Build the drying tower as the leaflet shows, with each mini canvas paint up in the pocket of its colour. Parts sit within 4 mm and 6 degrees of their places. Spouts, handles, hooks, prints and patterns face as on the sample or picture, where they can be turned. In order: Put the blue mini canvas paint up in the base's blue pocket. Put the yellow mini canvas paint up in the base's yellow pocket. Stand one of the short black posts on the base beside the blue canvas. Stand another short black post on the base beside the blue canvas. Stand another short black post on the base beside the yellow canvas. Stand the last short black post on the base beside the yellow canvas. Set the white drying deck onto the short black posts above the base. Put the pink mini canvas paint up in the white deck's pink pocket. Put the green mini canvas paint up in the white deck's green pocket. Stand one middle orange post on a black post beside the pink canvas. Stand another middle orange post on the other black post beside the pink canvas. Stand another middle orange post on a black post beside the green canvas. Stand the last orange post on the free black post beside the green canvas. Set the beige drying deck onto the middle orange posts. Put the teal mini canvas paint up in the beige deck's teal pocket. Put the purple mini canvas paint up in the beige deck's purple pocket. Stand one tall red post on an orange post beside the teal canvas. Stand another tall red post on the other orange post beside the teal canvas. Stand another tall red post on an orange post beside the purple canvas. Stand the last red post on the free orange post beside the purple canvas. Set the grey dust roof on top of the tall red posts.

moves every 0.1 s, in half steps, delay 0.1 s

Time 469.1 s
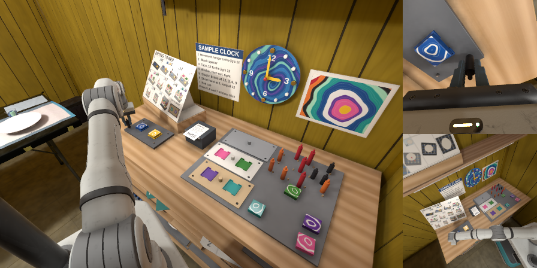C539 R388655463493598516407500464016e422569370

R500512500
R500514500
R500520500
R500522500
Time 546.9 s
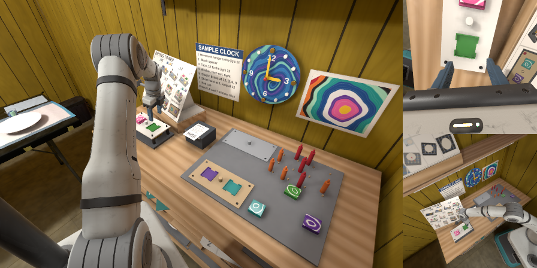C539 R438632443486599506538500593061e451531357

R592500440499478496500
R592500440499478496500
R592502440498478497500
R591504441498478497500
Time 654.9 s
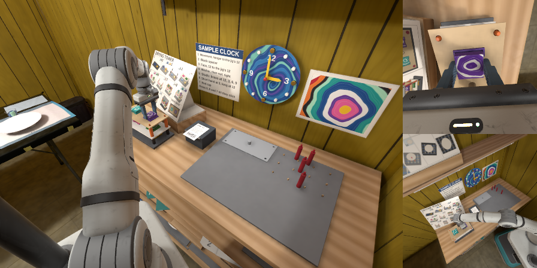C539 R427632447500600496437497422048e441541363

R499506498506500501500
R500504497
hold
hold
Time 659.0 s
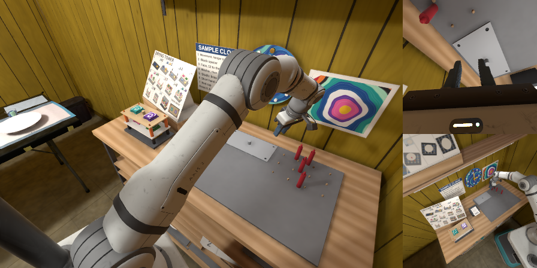C539 R579632404486595528409499458031e523542333

R577514478504508502500
R562516482503506500500
R541514488503504500500
R523512494
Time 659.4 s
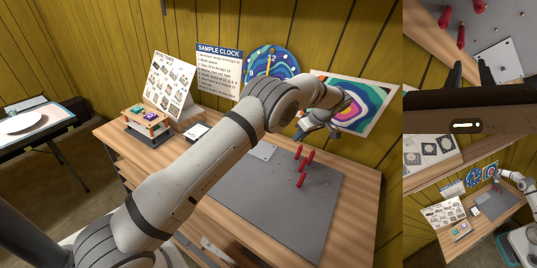C539 R595636400486594531407499463031e531553331

R510508497502502499500
R504504499
hold
hold
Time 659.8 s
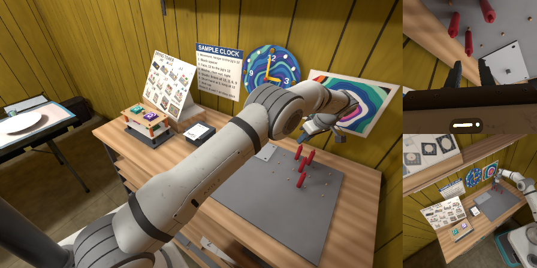C539 R597637399487594532407499464031e532554330

hold
hold
R498516501
R500534500500502500500
R500548500
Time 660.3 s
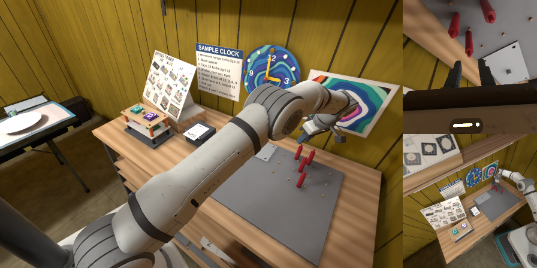C539 R597640400487594532407499464031e532556331

R500548500
R500544500
R500536500
R500522500
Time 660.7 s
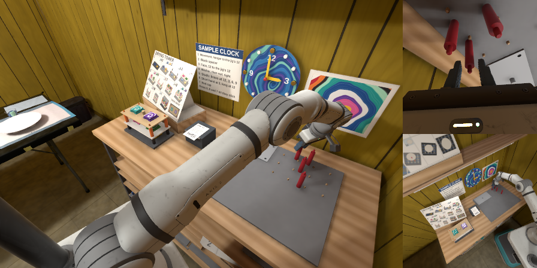C539 R597650400487594532406499465031e534561332

R499512498
R499506498
R500502500
hold
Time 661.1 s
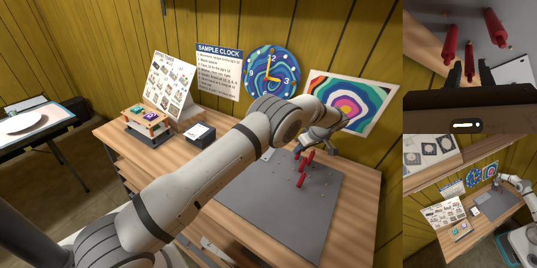C539 R597652399487594532406499465031e534561332

R500498500500500500469
hold
hold
hold
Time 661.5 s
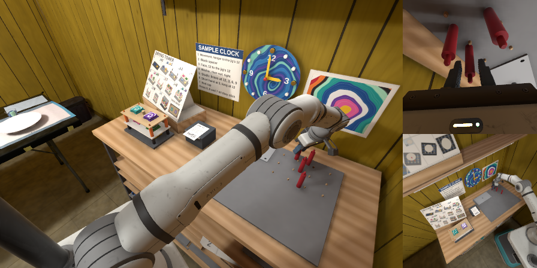C539 R597652400487594532406499465022e534561332

hold
hold
hold
hold
R497484500
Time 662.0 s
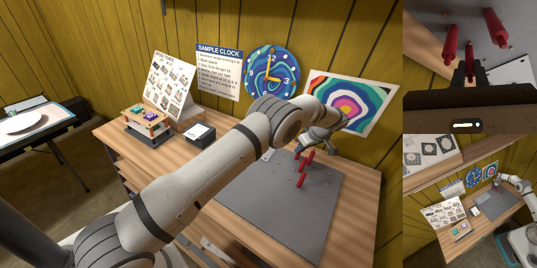C539 R597652400487594532406499465016e534561332

R494464502
R475446507
R453440514
R428442522
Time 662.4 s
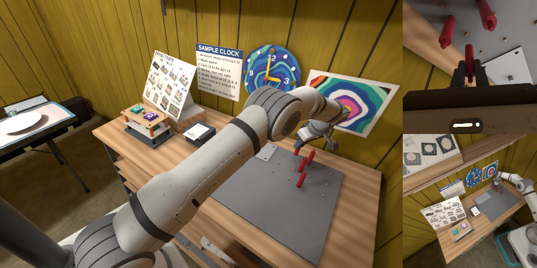C539 R592642401488594532406500465016e530552332

R409450526
R401460530
R398468532
R398472532
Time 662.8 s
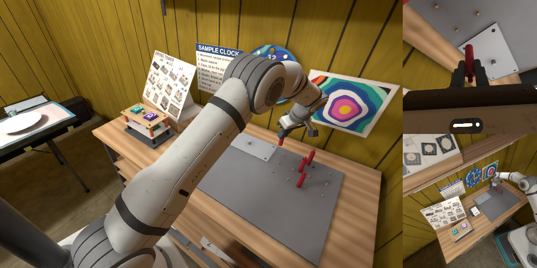C539 R572634407488594532406500465016e517536333

R395474532
R395476532
R395480532
R395482532
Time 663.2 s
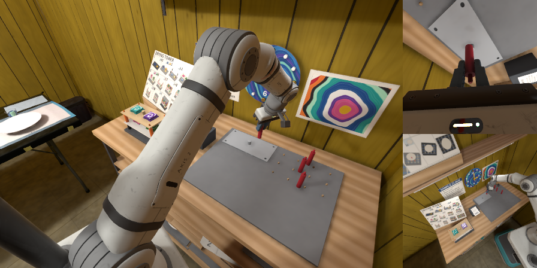C539 R550629414488594532406500465016e504526335

R395482532
R395482532
R395484532
R396484534
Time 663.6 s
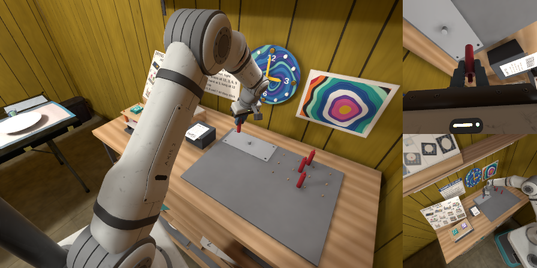C539 R527625421488594531406500465016e492520336

R396484534
R395484532
R394484533
R394484533
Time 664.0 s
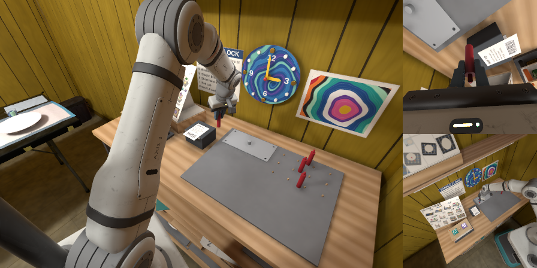C539 R505622428488594531406500465016e481516338

R395486532
R395484532
R395484532
R395486532
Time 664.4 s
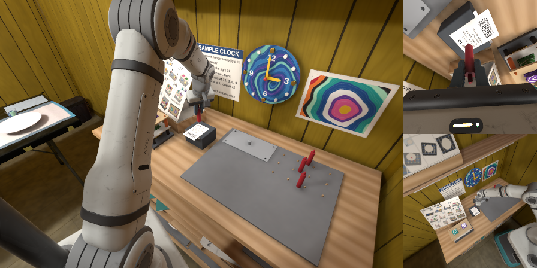C539 R482619435488594531406500465016e470515339

R395486532
R395484532
R394484533
R394486533
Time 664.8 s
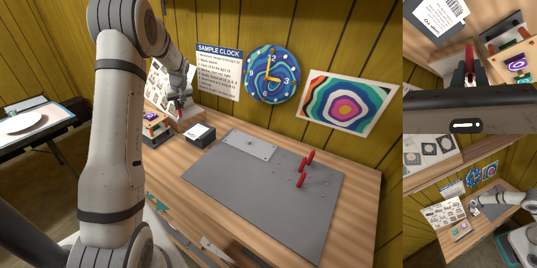C539 R460616442488594531406500465016e460516342

R395486532500498500500
R395484532
R395484532
R395486532
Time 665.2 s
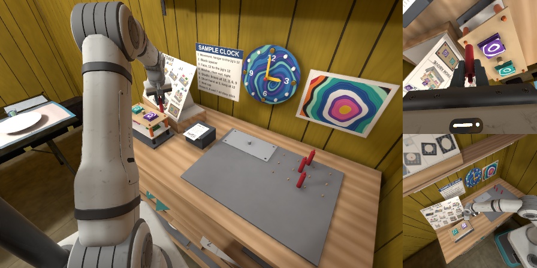C539 R437613449488594531407500464016e450519346

R395488532
R395486532
R395486532
R395488532
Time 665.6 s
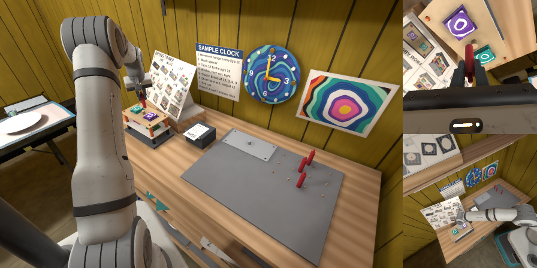C539 R415610456488594531407500464016e440525351

R395488532
R404490530
R416494526
R432500521
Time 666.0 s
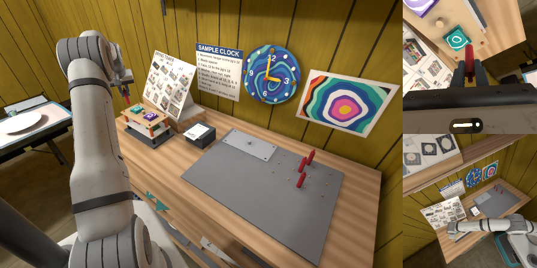C539 R394608462489594531407500464016e430536357

R450506514
R473512508
R492512503
R500510500
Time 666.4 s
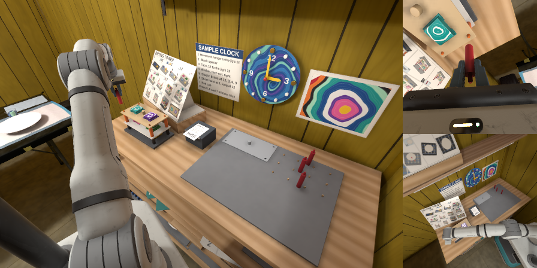C539 R387610464488594531407500464016e426541359

hold
hold
hold
hold
R502510499
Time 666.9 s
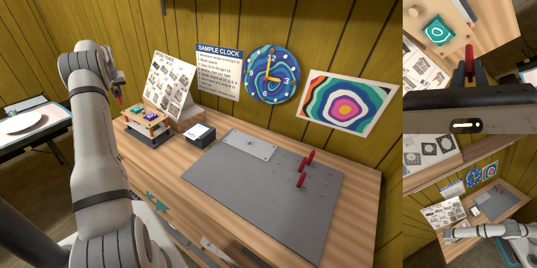C539 R387611464488594531407500464016e426541359

R503520500
R501528502
R500528500
R500526500
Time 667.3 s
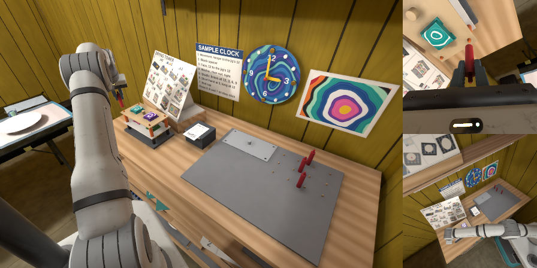C539 R388616464488594531407500464016e426542360

R500520500
R500516500
R500512500
R499510498
